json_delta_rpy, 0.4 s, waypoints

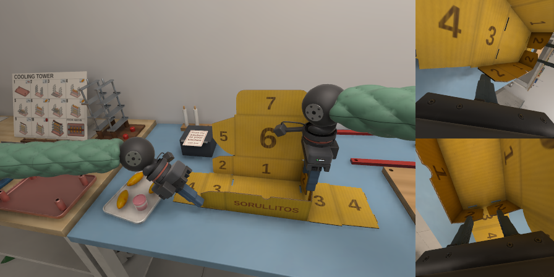R 775 -234 888, 2 -1 -100, 100 8 2, 53. L 670 44 843, 4 -70 -71, 6 -71 71, 0. Camera 304 -143 1310, 78 30 -55, 30 -95 -9

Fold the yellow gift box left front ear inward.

{"right": {"position": {"x": 0.0, "y": 0.2, "z": -16.0}, "rotation": {"roll": 0.3, "pitch": 1.0, "yaw": 0.0}, "grip": 0.50}, "left": {"position": {"x": 56.1, "y": -45.0, "z": 0.0}, "rotation": {"roll": 3.1, "pitch": -0.8, "yaw": 0.1}}}
